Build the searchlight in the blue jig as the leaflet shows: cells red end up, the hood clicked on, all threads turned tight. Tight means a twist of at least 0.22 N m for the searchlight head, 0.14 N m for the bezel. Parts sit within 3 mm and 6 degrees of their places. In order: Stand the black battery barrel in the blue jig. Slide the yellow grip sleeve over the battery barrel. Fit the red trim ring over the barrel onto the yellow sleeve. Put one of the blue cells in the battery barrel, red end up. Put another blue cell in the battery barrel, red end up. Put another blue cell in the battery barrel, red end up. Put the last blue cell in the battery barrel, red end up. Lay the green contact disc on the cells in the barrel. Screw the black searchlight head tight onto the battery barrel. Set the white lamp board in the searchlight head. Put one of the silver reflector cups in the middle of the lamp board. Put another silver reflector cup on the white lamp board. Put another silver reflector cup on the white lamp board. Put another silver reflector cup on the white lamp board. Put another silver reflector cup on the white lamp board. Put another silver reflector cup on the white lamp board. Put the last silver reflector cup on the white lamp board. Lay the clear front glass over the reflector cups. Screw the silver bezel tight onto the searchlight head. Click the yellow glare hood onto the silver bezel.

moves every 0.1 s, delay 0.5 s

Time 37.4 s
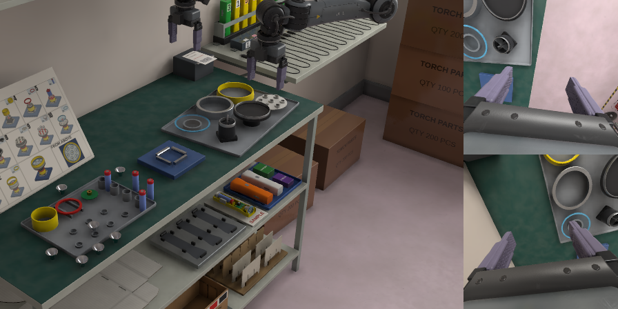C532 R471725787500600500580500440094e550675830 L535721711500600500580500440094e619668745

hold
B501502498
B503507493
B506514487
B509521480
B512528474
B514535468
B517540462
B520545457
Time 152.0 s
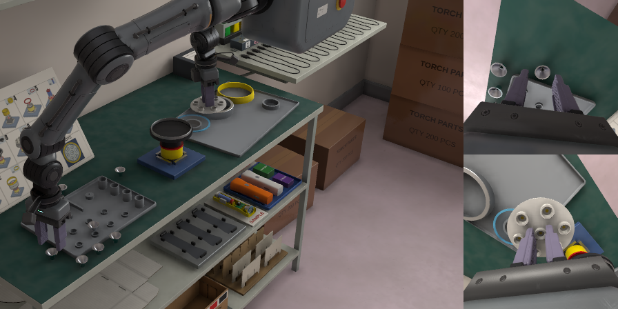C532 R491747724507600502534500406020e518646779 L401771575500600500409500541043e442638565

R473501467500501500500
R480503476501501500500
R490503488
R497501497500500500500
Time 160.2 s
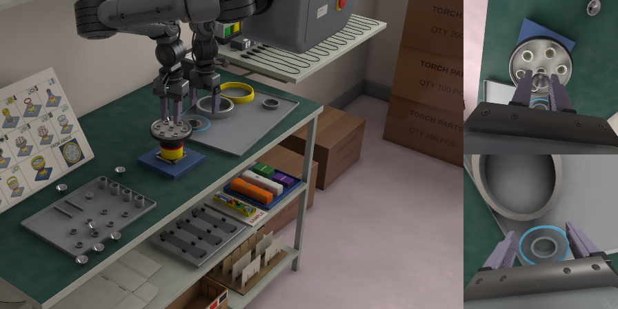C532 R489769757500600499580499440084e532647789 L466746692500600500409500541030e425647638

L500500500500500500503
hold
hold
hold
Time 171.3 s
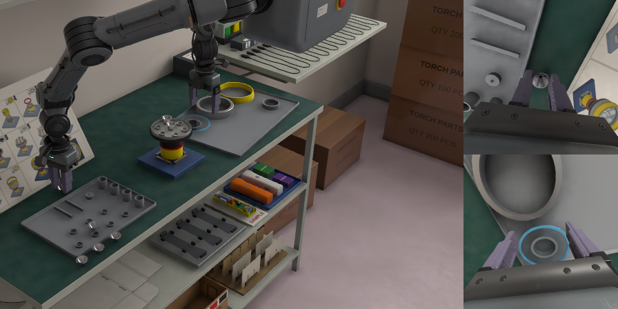C532 R489769757500600499580499440084e532647789 L391778646500600500412500547030e425651611

L520465515500509499500
L530468523500511499500
L535472527500512500500
L538475529500512500500
L539477530499512500500
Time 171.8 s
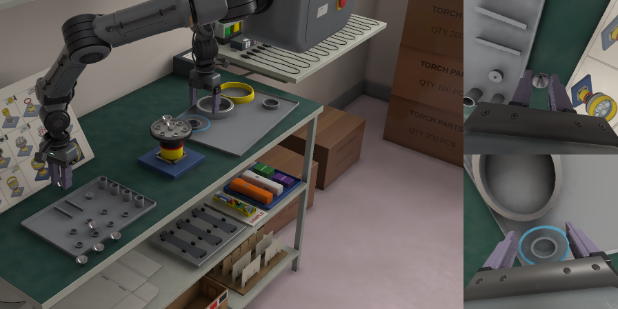C532 R489769757500600499580499440084e532647789 L392772646500600500413500549030e424645606

L540479531499512499500
L540481532500512499500
L541483532500512500500
L541484531500512500500
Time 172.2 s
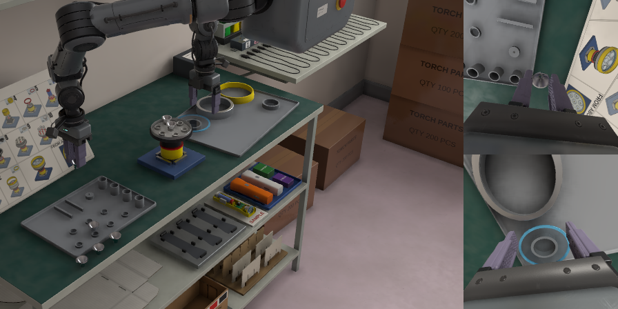C532 R489769757500600499580499440084e532647789 L404759655500600501421499561030e423639603

L541485532500512500500e497496532
L541486532500512500500
L542488532500512499500
L541490532500511499500
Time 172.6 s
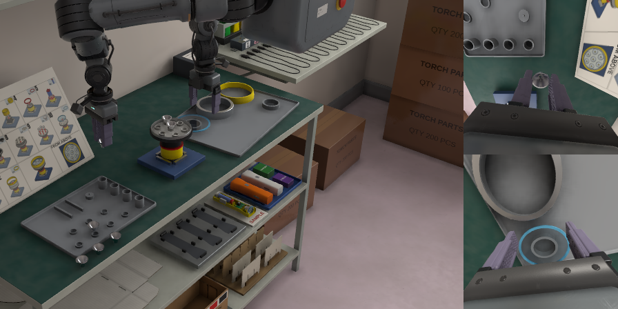C532 R489769757500600499580499440084e532647789 L421750668500600500433500575030e421636608

L534496527500510500500
L525501519500508500500
L513502509
L504501503
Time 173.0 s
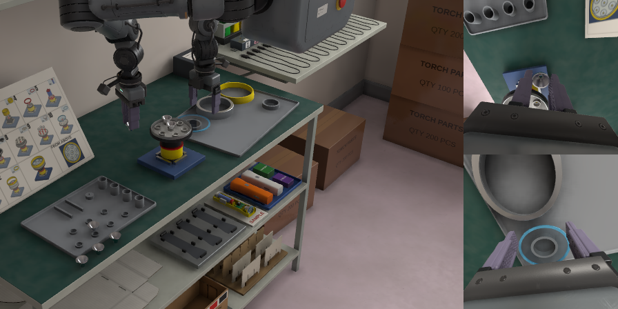C532 R489768757500600499580499440084e532647789 L440743681499600500448499586030e421634622

hold
hold
L500507500e501502503
L499514500e502505505
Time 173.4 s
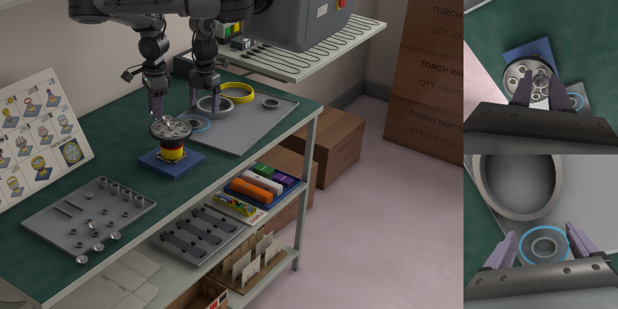C532 R489768757501600499580499440084e532647789 L455741692500600500462500592030e423636636

L500515500
L500513500
L500511500
L500509500
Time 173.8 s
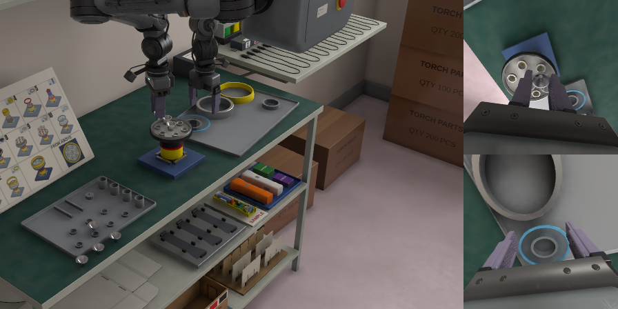C532 R489769757500600499580499440084e532647789 L456741693500600500462500593030e423637638

hold
hold
hold
L499500500500500500510
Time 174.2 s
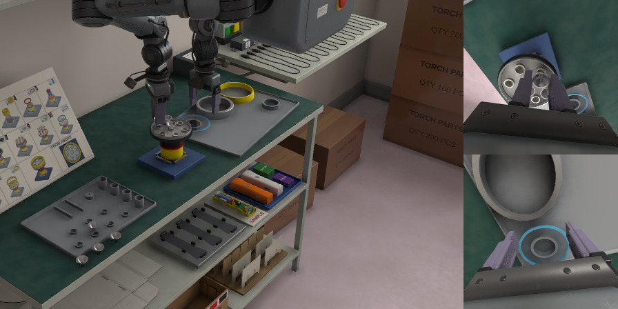C532 R489768757500600499580499440084e532647789 L456747693500600500462500593030e424639639

L500501500500500500503
hold
L500500499
hold
L500500500
hold
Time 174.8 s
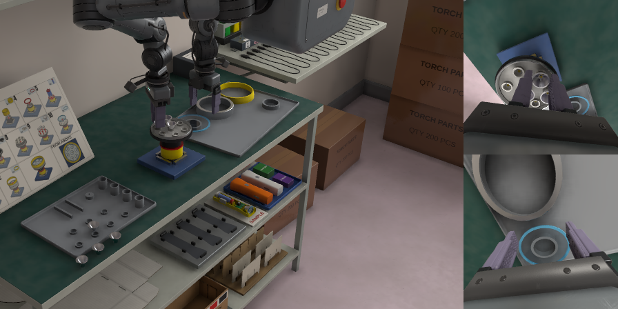C532 R489769757500600499580499440084e532647789 L456749693500600500462500593030e424641639

hold
hold
L500488500
L499477497
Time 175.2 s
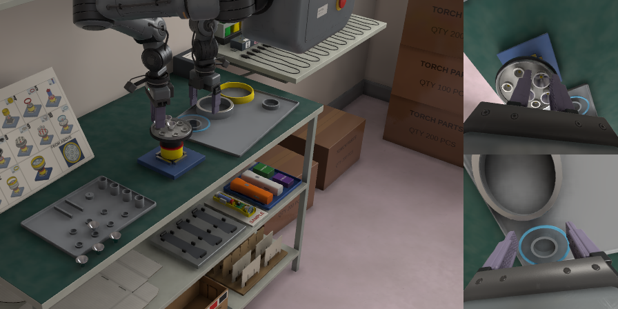C532 R489769757500600499580499440084e532647789 L456749693500600500462500593033e424641639

L495480480
L492490461500500500510
L489498450e495491452
L488502448
L489505449
L489506448
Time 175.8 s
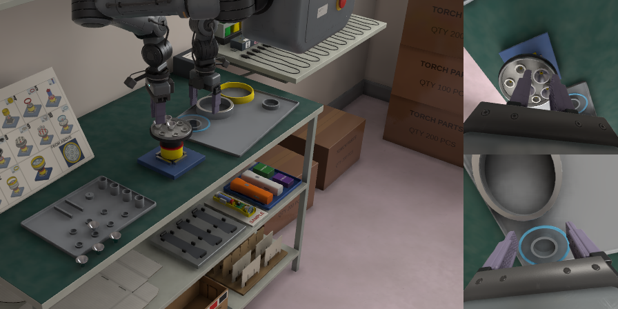C532 R489768757500600499580499440084e532647789 L455743692500600501462499593033e422637634

L489507448
L489507449
L488508448e523501442
L488509448
